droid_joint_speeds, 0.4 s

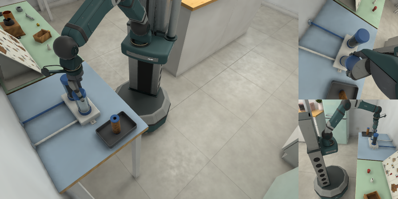R joints 6 32 75 74 134, 652 -46 950, 45 39 -80, -62 -52 -60, 59, tips 7 49 120, 28 120 117, 8 125 121. Torso joints 499. Base. Camera 1016 343 1566, -60 -15 -78, -32 95 6

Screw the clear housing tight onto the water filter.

[-0.01, 0.02, -0.03, 0.01, 0.52, 0.55, 0.000, 0.000, 0.000, 0.000, 0.000, 0.000, 0.000, 0.000, 0.000, 0.000, 0.000, 0.000, 0.000]
